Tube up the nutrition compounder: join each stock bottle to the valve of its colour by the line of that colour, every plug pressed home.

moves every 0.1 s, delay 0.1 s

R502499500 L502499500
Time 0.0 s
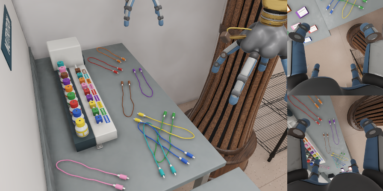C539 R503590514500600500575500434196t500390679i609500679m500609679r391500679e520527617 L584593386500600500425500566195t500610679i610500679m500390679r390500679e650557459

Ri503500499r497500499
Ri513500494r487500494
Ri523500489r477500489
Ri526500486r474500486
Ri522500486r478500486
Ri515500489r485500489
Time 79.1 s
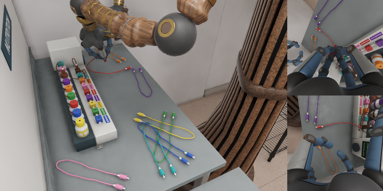C539 R464634547485589456406501535026t500477663i644500659m500522663r354500657e580569578 L456625479512594532538526411001t500512679i509498679m499492679r491500679e525555385

R527515475516539488500 L473514458483525509500e467472496
R525515478514537487500 L470516471487519507500e473478504
R524515480511535486500 L472516481491514505500
R522513483509531487500 L480514489495508503500
R518510486506525489500 L489511494497503502500
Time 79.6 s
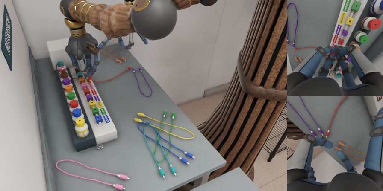C539 R477642536489599492453501588026t500477663i644500660m500522663r354500657e589576558 L441633457505600503495503400000t500512679i509498679m499492679r491500679e510543382

R512505492503515493500 L497506499
R507501496501506496500 L501501500t500482489i475502483m501525483r527500482
R504500499 Lt500485491i479502486m501521486r523500485
R502500500500500500500 L502499501
hold
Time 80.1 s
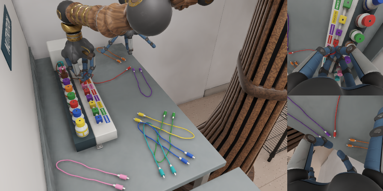C539 R483645532500600500477500597026t500477663i644500660m500522663r354500657e585576557 L438636455503600500492500400001t500512679i509498679m499492679r491500679e509542384

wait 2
R501499501
hold
L502499502
hold
L501499501
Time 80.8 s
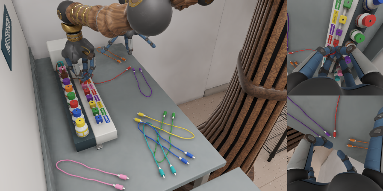C539 R483645532500600500477499597026t500477663i644500660m500522663r354500657e585576557 L438637455503600500492501400001t500513679i509498679m499492679r491500679e509542384

hold
hold
R501506500 L501502500
R501514499500499500500 L501506500
R501526499500498500500 L501509501
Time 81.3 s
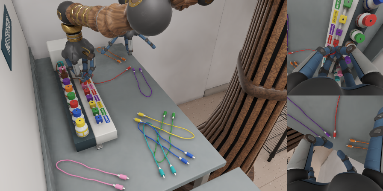C539 R483647532500600500477500597026t500477663i644500660m500522663r354500657e585576557 L438638455503600500492500400001t500513679i509498679m499492679r491500679e509542385

R501535499500498500500e492497505 L500511500
R501540499499497500500e490496506 L500510500
R501540500e489496504 L501509500500500501500
R502535499500498501500 L501508501
R502526500 L502507500
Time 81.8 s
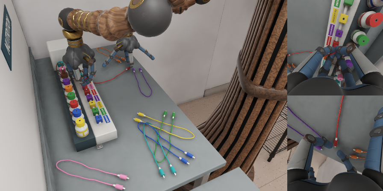C539 R482667531501600500473500596026t500477663i644500660m500522663r354500657e581574558 L437644455503600500492501400001t500513679i509498679m499492679r491500679e509544387

R501516501 L502507500
R501509501t500502500i502500498m500497500 L502508500t500483490i476502484m501524484r525500483
R501504500499500500500t500505500m500495500 L502508500t500481488i474502482m501526481r528500481
Rm500495500 Lt500480487i471502479m501529479r531501478
Rt500504500m500495500
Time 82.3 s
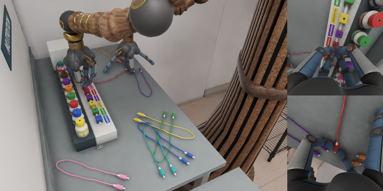C539 R482674531500600500472500596019t500481662i643500660m500519662r354500657e579574558 L438646455503600500492501400001t500512679i509498679m499492679r491500679e510544388

Rt500504500m500496500 L501504500
Rt500502498m500496497r501500501
Rt500509493i499500500m500486489r506500505
Rt500515487i496500503m500476479r507500506
Rt500513490i493500506m501481484r508500506
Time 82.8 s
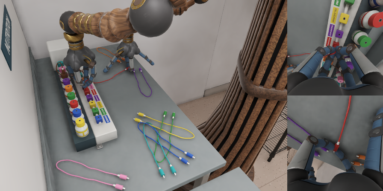C539 R482674531500600500472500596010t500485661i641500662m499514660r357500660e579574558 L437646456503600500492501400000t500512679i509498679m499492679r491500679e510545388

Rt500511492i492500506m501483488r508500506
Rt500513491i493500505m502481486r508500506
Rt500515489i492500506m502479483r508500505
Rt500516487i492500506m502476479r508500505
Rr508500505
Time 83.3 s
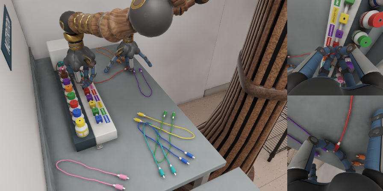C539 R482674531499600500472500596008t500486661i637500665m499513660r369500669e579574558 L437646456503600500492501400000t500512679i509498679m499492679r491500679e510545388

Rt500516487m502475479r508500505
Rr509500505 L501503500
R502500500r508500504 L501502500t500481488i473502481m501527480r528500480
R502498500 L501501500t500491493i486502489m501513489r515500488
R501493499500498500500r504500502 L501500500t500505498i505502497m501494497r496500497
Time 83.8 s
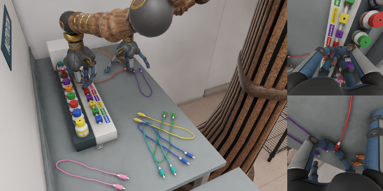C539 R482674531499600500472500596008t500486661i635500667m499513660r381500676e580574558 L437646456503600500492501400001t500512679i509498679m499492679r491500679e510545388

R499484496499494502500 L501499500t500511500i515502500m501485500r486501500
R495472491497488506500i497500502m503476480r502500501 L501493500t500512502i516503502m501483502r484501502
R490460484494479512500 L502483501t500508502i513502503m500486503
R486454478490471517500m503475479e523506493 L504477502502498499500i505500501m500494501r495500501
R483454474486467518500m502475479e515504499 L507474504505493498500t500499500i500499500m500499501e501497491
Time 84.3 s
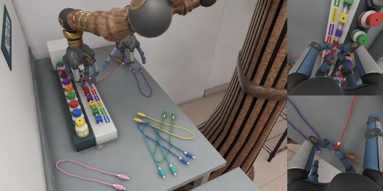C539 R478660525487599491449501586008t500486661i629500671m499513661r384500677e587576555 L437642456503600501492501400029t500524679i525501679m500476679r475500679e510544387

R481455474483466518500 L511474508508488497500t500499500i499500500r501500500e507502489
R480458475481466515500e487495518 L516479513513481495500i499500500m500501500
R479459477480466513500e470488531 L522485517518475493500
R480462477480468510500 L525488519520472492500
R482467478481472507500 L527490520521472492500
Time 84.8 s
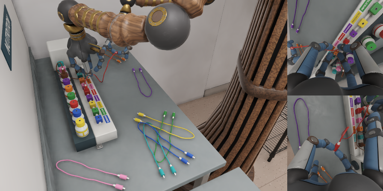C539 R467637509480583448408501538008t500486661i629500671m499513661r384500677e587576560 L446631462507596526527523406028t500524679i524500679m500476679r476500679e520549380

R484471478481475505500 L527491519521472492500
R487480478485480503500 L526491519519474492500
R491491478490487502500 L523490519516477493500e549527518
R495499479493491501500 L519489520514481495500e539519514
R498505483 L514486522510486496500e524512511
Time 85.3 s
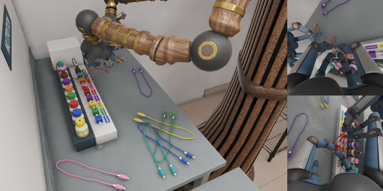C539 R461626496499566425400500502008t500486661i629500671m499513661r384500677e564565571 L458625474498581558569543442028t500524679i524500679m500476679r476500679e550567384

R499508487498499500500t500515488m503478482r501500500 L509484523506492497500
R501506493t500512491i498500501m503482486r504500501 L505485520503497499500
R501502498t500508494i497500502m503487491r505500502 L503489514
Rt500506496m501490493r502500501 L502493508i502499501
Rm499489492r499500500
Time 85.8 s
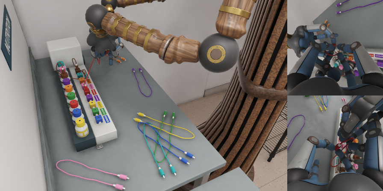C539 R460629491501564423400501499006t500487660i627500672m502512661r388500678e559563569 L460618484493576564576545454028t500524679i522501678m500476679r476500679e557571389

Ri501500499m499490493 L501499500500500500500i503498502
Rt500507495i502500498r498500499
R502499500m499490493r498500499 Li503499501
hold
hold
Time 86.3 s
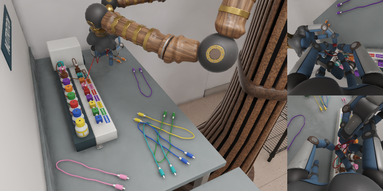C539 R460629491501564423400501499006t500487661i623500675m501512661r386500678e559563569 L460617484494576564576545454028t500524679i524500679m500476679r476500679e557571390

L502499501
hold
hold
hold
L502501502501500500500
L502504503t500497500i498500500m500503500r503500500
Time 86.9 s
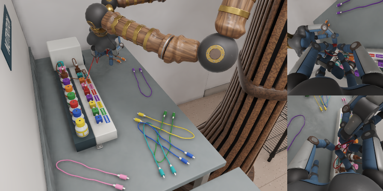C539 R460629491501564423400501499006t500487661i622500675m501512661r386500677e560563569 L460617484494576564576545454028t500524679i524500679m500476679r476500679e557571390

L502506505502499500500t500494500i495500500m500505500r506500500
Rt500508494i507500496m499489492 L502506506502499500500
Rt500507495m500489492 L502505505t500494500i498501500m500505500r506500500
Rt500503499m500494496 L502503503t500494500i501500500m500505500r506500500
Lt500494500m500505500r506500500
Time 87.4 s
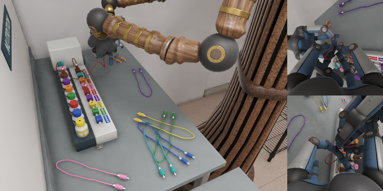C539 R460629491501564423400501499000t500491658i626500673m500506657r386500677e560563569 L460620486493575566577546456016t500516679i520500679m500481679r482500680e558572392

Rt500499505i519500485m500502506r468500480 Lt500494499m500506499r507500499
Rt500500504m500501505 Lt500494499i501500500m500501499r507500499
Rt500501503m500500504 Lt500494500r508500499
Rm500500501 Lr508500500
Rt500507494i506500495m500489491r500500499 Lt500493500r510500500
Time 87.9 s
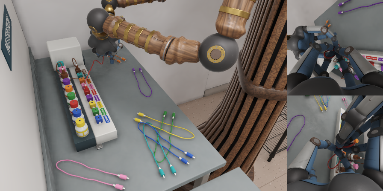C539 R460629491501565424400501499000t500491663i638500665m500508663r356500659e560563569 L460620486493575566577546456007t500509680i521500679m501483679r488499681e558572392

Rt500515487i502500498m500478480r504500503 Lt500496498i499500500m499502499r511501498
Rt500519482i498500501m500472472r508500506 Lt500491494i491500496m499511495r516501491
Rt500518484i496500503m500474474r507500505 Lt500491494r516502491
Ri492500506r505500503 Lr515502492
Rt500517485i492500505r502500501
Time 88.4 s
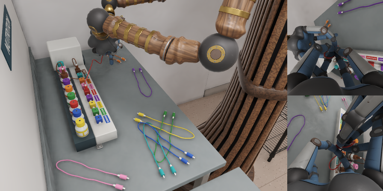C539 R460629491501564424400501499000t500493661i635500666m499506661r370500670e560563569 L460621486493575566577546456003t500507680i516500677m501485679r490497683e558572392

Ri493500505
Ri495500503r497500498
Ri495500503
Ri498500501
Ri498500501 L501499501
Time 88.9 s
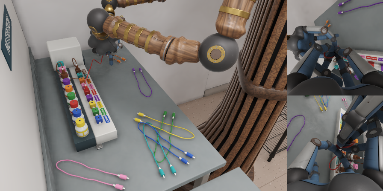C539 R460629491501564423400501499000t500493661i625500673m499506661r375500673e560563569 L460621486493575566577546456003t500507680i516500676m501485679r490497683e558572392

Ri498500501
hold
Ri498500501m501474475 L502499500
Ri498500501
Ri498500501
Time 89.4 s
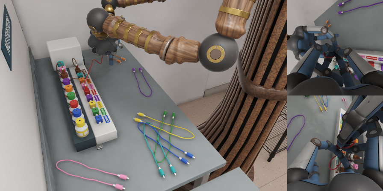C539 R460629491501564423400501499000t500493661i623500674m500506661r374500673e560563569 L460620486493575566577546456002t500507680i516500676m501485679r490497683e558572392

Ri498500501 L501499501
Ri498500501
hold
Ri498500501
hold
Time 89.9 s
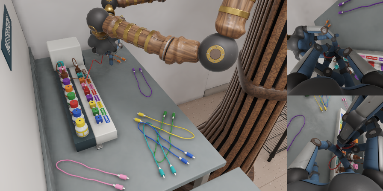C539 R460629491501564423400501499000t500493661i620500675m500506661r374500673e560563569 L460620486493575566577546455002t500507680i516500676m501486678r490497683e558572392

L502499500
hold
hold
hold
hold
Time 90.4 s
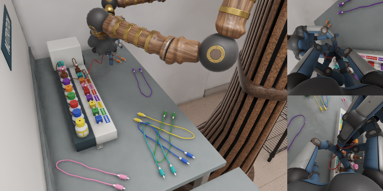C539 R460629491501564423400501499000t500493661i619500676m500506661r374500673e560563569 L460620486493575566577546456002t500507680i516500676m501486678r490497683e558572392

hold
L501498500
hold
hold
hold
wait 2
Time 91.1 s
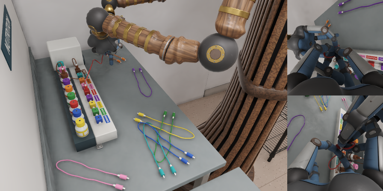C539 R460629491501564423400501499000t500493661i619500676m500506661r374500673e560563569 L460620486493575566577546455001t500507680i515500676m501487678r490497683e558572392

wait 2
Li497500499r514503493
Lt500499498i501500500m499501498r506503495
Lt500511499i509500502m499491500r492503497
Lt500515498i514500502m499484501r481503498
Rt500514488i498500500m500478480r498500499 Lt500518501m499484502r476502500
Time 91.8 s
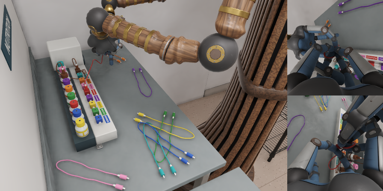C539 R460629491501564423400501499000t500493661i619500676m500506661r374500673e560563569 L460620486493575566577546456005t500510679i517500677m501486677r489498682e558572392

Rt500510491i497500501m500483485r499500499 Lt500514500r485500498
Rt500512490m500481484r498500499 Lr494500498
Rt500514488i497500501m500478480 Lm500499500r500500498
Rt500516486m500476477r501500500
Rt500517484i499500500m500474474r500501500
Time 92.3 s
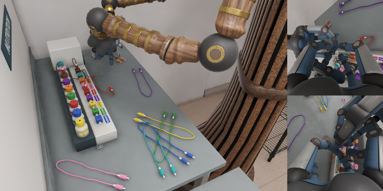C539 R460629491501564423400501499000t500493661i616500677m500506661r372500672e560563569 L460620486493575566577546456040t500529679i529500679m500470679r470500679e558572392

Rm500474475r500501500
Rt500514487i495500502m500477479r505500503
Rt500510490i491500503m500483484r508500504 Lm500501500
R502494500t500506493i491500503m500488489r508500505 L501497495t500496500i496500500m500505500r505500500
R502486500t500502496i491500503m500494494r509500504 L500495488
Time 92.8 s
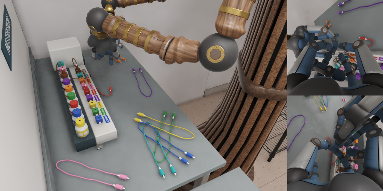C539 R460629491501564423400501499000t500493661i611500679m500506661r377500675e560563569 L460620486493575566577546456040t500529679i529500679m500470679r470500679e558572392

R501477501t500498500i492500503m500501499 L499490475499500500500t500496500i496500500m500505500
R501471500t500498501i506500498m500503501r493500496 L499485461498501500500t500498499i497500498m500504498r503500498
R501473500t500498501i517500494r482500489 L498484456t500492496i487500494m500513493r512500494
R502481500i522500491r478500487 L498486460499501500500t500498499i497500499m500504498r503500499
R501490500t500508494i518500491m500489491r484500490 L499490473t500493497i489500495m500511495r511500495
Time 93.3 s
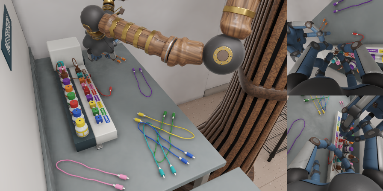C539 R460618491501565424400500500000t500489661i610500679m500508661r380500676e561564570 L459614470493576565576546454025t500523677i522500677m500479677r478500677e560570384

R501496501t500501501i528500481m500500502r479500484 L499494486t500489494i484500491m500517491r517500491
Rt500500502 L500498496t500485492i480500487m500521487r521500487
Rt500500502 L502499500499500500500t500506503i507500504m500493504r493500504
Rt500500498i505500496m500499497r496500496 L502499501t500510507i513499508m500486508r487499508
Rt500508491i497500503m500487487r502500502 Lt500510506m500486507
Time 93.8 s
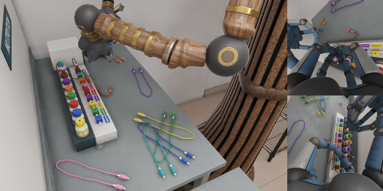C539 R460615491501564424400501499000t500490663i644500659m500508663r355500659e561563571 L458612462494576564576545454005t500514673i511501671m500490672r489501672e560569380

Rt500515485i494500505m500478477r506500505
R502499500i492500506m500479480r508500506 Li503500501
Rt500509492i492500506m500485487r508500506
Rt500505496i492500506m500491492r508500506
Rt500501499i492500505m500496497r508500505
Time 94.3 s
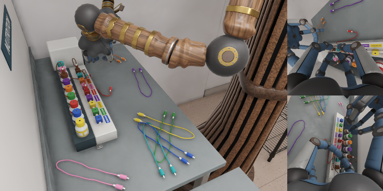C539 R460615491501564423400501499000t500492659i637500664m500506658r363500664e561564571 L458612462494577564576545454028t500524679i523500679m500476679r477500679e560569380

Rt500497501i492500505m500503501r508500505
Rt500496502i492500505m500505502r508500505
Ri493500504r508500505
R501499502t500503498i498500501m500495497r502500501 L501499498
R498498508t500512491i501500499m500482486 L499498492
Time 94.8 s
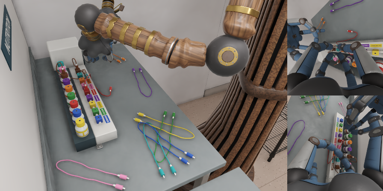C539 R460615491501564423400501499002t500488661i625500672m500510660r374500672e561564571 L458612462494577564576545454028t500524679i524500679m500476679r477500679e560569380

R495499514502500501500t500518485i500500501m500474476r501500500 L495495483
R495507514508499503500t500513489i493500504m500481482r508500504 L490492468e490489482
R497520509515497505500t500510491i492500504m500484485 L486490458e488486477
R503536494523496509500t500502496i502500499m500494492r497500499e494498497 L486490458e488486480
R510550480530495512500t500489502i517500490m500511501r484500490e497502489 L489492466e490488485
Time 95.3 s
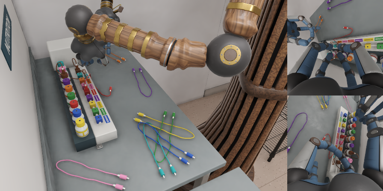C539 R458620496500573431400497497000t500492658i620500675m500505658r381500675e559562572 L453609449493577564576545454028t500524679i524500679m500476679r477500679e558565373

R516559472534495514500t500481504i523500485m500522505r475500483e497505479 L495495479
R517559470534495515500t500482505i519500486m500522507r481500487e494504472 L499497491
R515551473529496514500t500491503i512500490m500513505r487500490 L501498499
R511540480523497511500i506500495r495500496
R508525488514498507500t500502500m501500500
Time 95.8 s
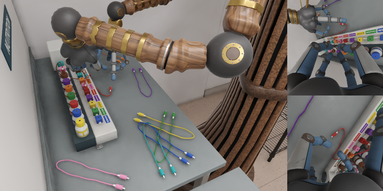C539 R463650485483597480404480480034t500473663i643500660m499526662r355500659e557564561 L450607438494576564576545454028t500524679i524500679m500476679r477500679e556562369

R505512494507499504500m501499500r498500498
R503504499503500502500t500502500m500498500
hold
Rt500501500m500498500
Rt500501500
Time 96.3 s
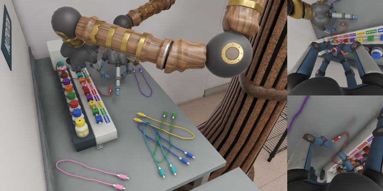C539 R465658482477597494406476475030t500475663i646500657m500525663r356500659e555564555 L449607439494577564576545453028t500524679i524500679m500476679r477500679e556562369

R501500500t500501500r497500497
R500505500
R498511500500499500500t500501500m500499500
R497519500
R496524499500499501500
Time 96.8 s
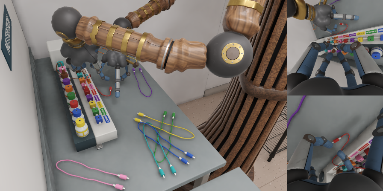C539 R464661481477597494406476475027t500477663i646500657m500524663r356500660e554563554 L450607439493577564576545454028t500524679i524500679m500476679r477500679e556562369

R496524499499498501500
R497520499
R498513500
R500507500
R500502501
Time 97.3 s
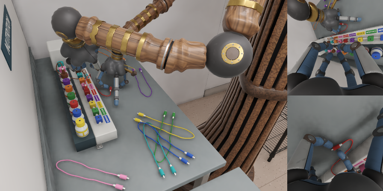C539 R461672480477597493407476473027t500477663i646500657m500523663r356500660e551562548 L449607439493577564576545454028t500524679i524500679m500476679r477500679e556562369

hold
hold
Rt500503501m500497501r498500498
R501501501t500504500m500495500
Rt500504500m500495500
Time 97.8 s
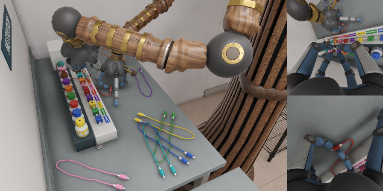C539 R461673480477597493407476473023t500479663i646500657m500522663r357500660e550561547 L450607439493577564576545454028t500524679i524500679m500476679r477500679e556562369

Rt500504501m500494500r497500497
Rt500504501m500495500
Rt500504501m500495500
Rt500505500m500494500
Rt500501500m500499500
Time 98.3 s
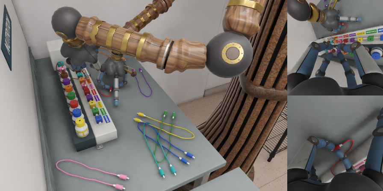C539 R461673480477597493407476473010t500486663i646500657m500515663r358500661e550561547 L450607439493577564576545454028t500524679i524500679m500476679r477500679e556562369

Rt500507494i497500503m500488490r498500498
Rt500514487i493500506m500478479r502500501
Rt500518483i493500506m500472472r505500504
Ri492500506m498473475r507500505
R501500501t500518485i492500506m498472475r505500504
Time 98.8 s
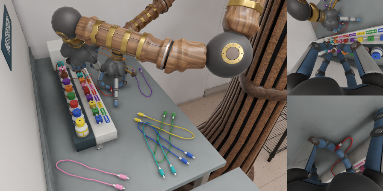C539 R461673480477597493407476473006t500487662i640500663m502513662r364500666e550562547 L449607439494577564576545454028t500524679i524500679m500476679r477500679e556562369

Ri492500506r504500503
R502501500500500500500i492500505r504500503
Rt500518484i492500505
hold
Ri492500505
hold
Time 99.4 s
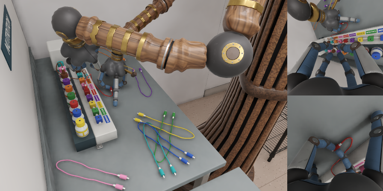C539 R461673480477597493407476473006t500487662i633500668m502513663r367500668e550561547 L450607439493577564576545454028t500524679i524500679m500476679r477500679e556562369

hold
R502494502499500499500e497498505 L505501504
R502485504496501498500e501500511 L509503507
R501470511490502495500i492499505m497472474r503500502e515507518 L516507512
R501455518483503492500i492499504 L522509516
R500445524476505489500 L527511520
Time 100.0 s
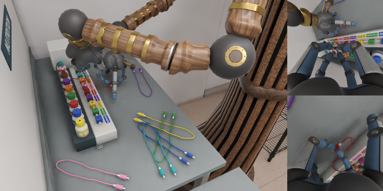C539 R461664483482597484405478478006t500487662i624500674m501513663r371500671e553563552 L454610442493576564576545454028t500524679i524500679m500476679r477500679e559564371

R498440528471506487500 L527512521
R497439530468506486500i496500501 L525514522500500499500
R497439528467505486500 L521515525e511503504
R498451519470504489500 L512516532e496498496
R499469507477503492500 L501516539r499500500e485500505
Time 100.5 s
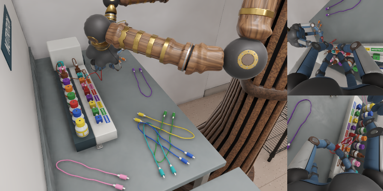C539 R460632496497577436400494496006t500487662i616500677m501513663r371500671e562565567 L466617455493576564576545454028t500524679i524500679m500476679r477500679e570569378

R501489494486502494500 L492513544
R500503487493501497500 L486507547e476509532
R501508488 L488498543e480508531
R502505494 L494490535
L498487524
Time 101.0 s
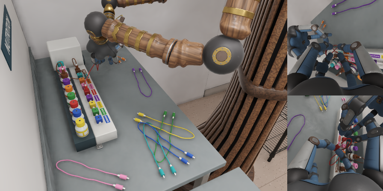C539 R460629491501564423400500499006t500487662i616500677m501513663r371500671e561565567 L461621478495577564577544453028t500524679i524500679m500476679r476500679e560572388

L501488516
L502492508
R502500499
Lm501499501
R501500500
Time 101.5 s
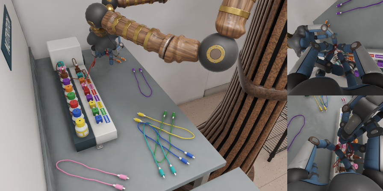C539 R460629491500564423400500500006t500488662i616500677m501513662r371500671e561565566 L460617484494577564576545454027t500524679i524500679m499477678r476500679e557572391

Rt501518484m497473475r501500500
Lm502498501
Rt501518484r502500501
Rt501518484r505500503
Lm501497501
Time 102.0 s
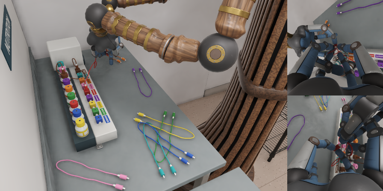C539 R460629491500564423400500500005t500488662i616500677m501513662r373500672e561565566 L460618484494577564576545454027t500524679i524500679m500477679r476500679e558572391

hold
L501501502
L501503503t500499500m501499501r501500500
L501506505t500494500i495500500m500505500r506500500
Rm499472474r501500500 L501508507499500500500
